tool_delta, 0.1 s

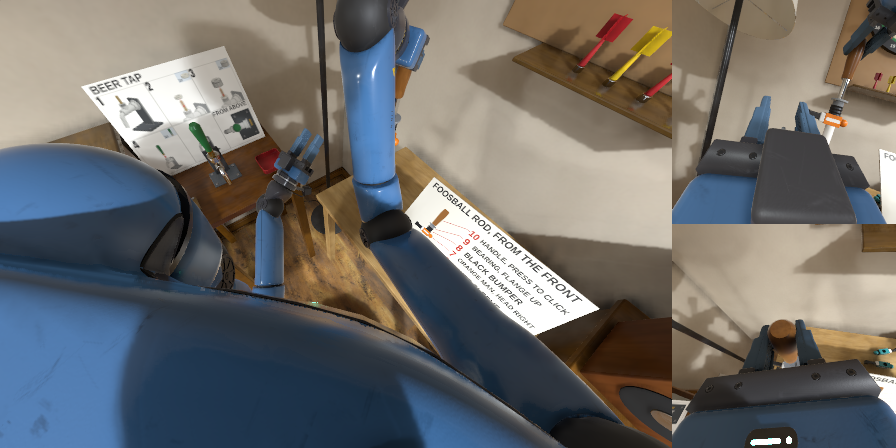R 148 233 518, 50 51 70, 81 0 -58, 33. L -65 423 506, 54 -47 70, 75 -12 -66, 37. Base. Camera 731, 0 87 49, 100 0 0

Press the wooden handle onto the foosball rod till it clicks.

R479500512500500500490 L500500500 B500500500
